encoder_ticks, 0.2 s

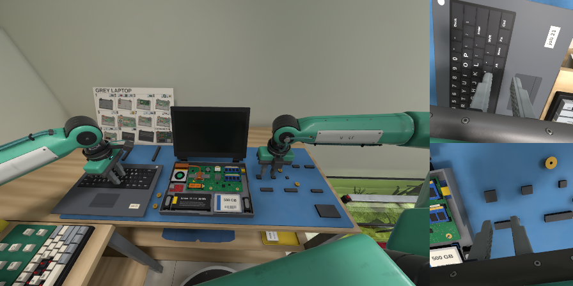R joints 113 67 -119 131 -88 78 -104, 428 -300 880, 1 1 -100, -25 -97 -1, 26. L joints 84 55 -82 115 89 -94 -45, 521 254 897, -1 -1 -100, -97 26 0, 26. Torso joints 543. Base. Camera 136 -19 1342, 73 -17 -66, -23 -97 0
3335,2810,696,3539,1041,2936,868,26,3003,2673,1116,3356,3056,982,1532,26,543,0,0,2048

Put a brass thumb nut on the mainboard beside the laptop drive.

3361,2918,679,3548,1027,2979,778,26,3004,2672,1116,3355,3057,981,1532,26,542,0,0,2048
